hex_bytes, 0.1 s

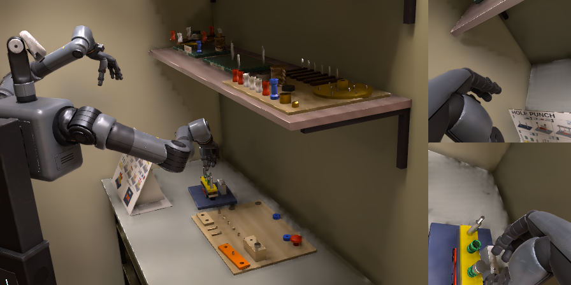R -81 796 1993, -2 100 -2, 36 3 93, 27, tips 16 25 124, 25 69 125, 6 69 125, -13 40 64. L -471 423 2107, 0 100 0, -49 0 -87, 96, tips 17 13 122, 29 -106 123, 6 -107 125, -18 -107 121. Base. Camera 1779, -2 33 94, 100 7 0

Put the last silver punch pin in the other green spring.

747730802800800800B5E800800800800800800800800800800800800800800800800800800000800800800800800800800800800800800800800800800
